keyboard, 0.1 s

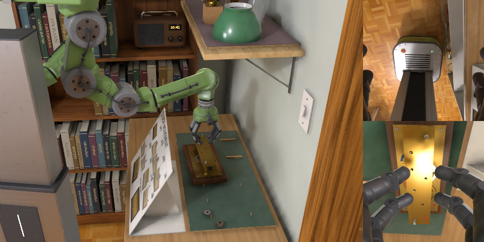R 90 809 1276, 0 100 0, -98 0 -19, 27, tips 18 -22 145, 18 21 145, -18 21 144, -18 -21 145. L -398 725 1520, 0 100 0, 99 0 -11, 126, tips 18 74 147, 18 -74 147, -18 -74 147, -18 74 147. Base. Camera 983, 0 50 87, 100 0 0

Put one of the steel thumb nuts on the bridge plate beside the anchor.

R> s1 x21 thumb 0 12 -3 index 0 -15 -5 middle 0 -15 -5 ring 0 15 -5
